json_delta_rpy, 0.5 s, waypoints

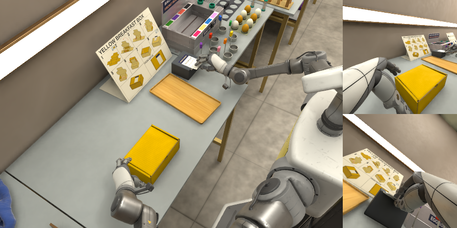R 674 -437 882, 82 -2 -57, 57 -1 82, 0, tips 17 43 134, 27 58 136, 7 59 135, -11 45 62. L 551 263 938, 0 -58 -82, -93 29 -21, 99, tips 9 7 134, 26 -108 136, 7 -108 136, -11 -43 71. Base. Camera 153 645 1969, 33 -52 -78, -84 -54 0

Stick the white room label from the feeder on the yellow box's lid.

{"right": {"position": {"x": -0.1, "y": 0.3, "z": 9.0}, "rotation": {"roll": -0.1, "pitch": 0.4, "yaw": 0.1}, "thumb": {"thumb_x": -0.2, "thumb_y": 8.3, "thumb_z": -2.5}, "index": {"index_x": -2.4, "index_y": -8.0, "index_z": -2.8}, "middle": {"middle_x": -0.5, "middle_y": -5.7, "middle_z": -2.8}, "ring": {"ring_x": -1.0, "ring_y": 2.4, "ring_z": -1.6}}, "left": {"position": {"x": 0.3, "y": -0.2, "z": 0.0}, "thumb": {"thumb_x": 0.0, "thumb_y": -0.4, "thumb_z": 0.0}, "middle": {"middle_x": 0.0, "middle_y": -0.2, "middle_z": 0.0}, "ring": {"ring_x": 0.0, "ring_y": -0.3, "ring_z": -0.1}}}
